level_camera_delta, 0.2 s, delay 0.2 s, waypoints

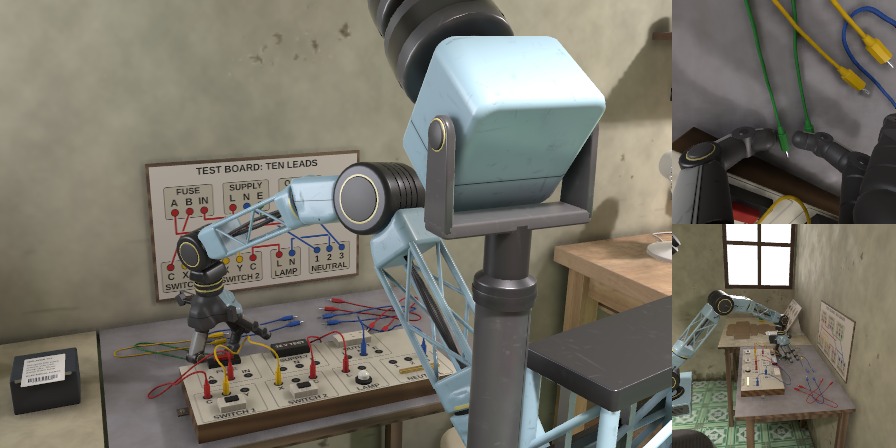R -258 692 1323, 6 99 9, 56 -11 82, 19, tips 0 -22 157, 30 125 157, 0 20 159, -30 125 157. Camera 1519, 0 27 96, 100 0 0

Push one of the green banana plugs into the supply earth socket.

R499499498501499500503t500500500i500500500m500500502r500500500
